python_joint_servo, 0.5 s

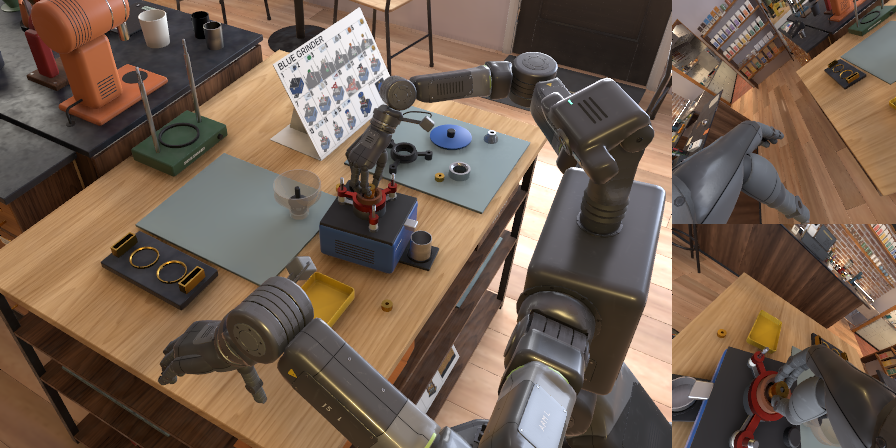R joints 100 56 -97 94 117 -60 -40, 491 -213 181, 0 -1 -100, 32 95 -1, 16, tips 16 31 124, 24 61 125, 6 63 125, -10 43 56, -22 41 51. L joints 11 109 18 93 106 -78 9, 398 487 409, 0 0 -100, -100 0 0, 96, tips 15 12 123, 21 -106 124, 4 -106 125, -13 -107 122, -28 -104 102. Torso joints 296. Base. Camera 27 858 1142, 34 -65 -68, -90 -44 -2
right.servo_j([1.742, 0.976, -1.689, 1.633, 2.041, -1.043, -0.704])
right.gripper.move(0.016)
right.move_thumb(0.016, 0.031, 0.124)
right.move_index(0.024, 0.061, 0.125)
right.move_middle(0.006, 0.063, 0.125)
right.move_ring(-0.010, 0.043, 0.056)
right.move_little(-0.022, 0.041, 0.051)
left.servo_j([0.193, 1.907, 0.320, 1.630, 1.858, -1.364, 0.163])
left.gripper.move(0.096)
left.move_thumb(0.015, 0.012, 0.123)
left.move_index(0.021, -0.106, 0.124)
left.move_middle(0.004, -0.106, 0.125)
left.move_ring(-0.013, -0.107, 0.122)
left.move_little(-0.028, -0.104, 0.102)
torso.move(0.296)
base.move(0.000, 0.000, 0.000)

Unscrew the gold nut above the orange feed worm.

right.servo_j([1.668, 0.636, -1.603, 1.120, 2.241, -1.749, -1.780])
right.gripper.move(0.001)
right.move_thumb(0.015, 0.049, 0.118)
right.move_index(0.022, 0.052, 0.122)
right.move_middle(0.006, 0.054, 0.122)
right.move_ring(-0.010, 0.042, 0.056)
right.move_little(-0.021, 0.041, 0.050)
left.servo_j([0.192, 1.908, 0.322, 1.628, 1.860, -1.365, 0.162])
torso.move(0.295)
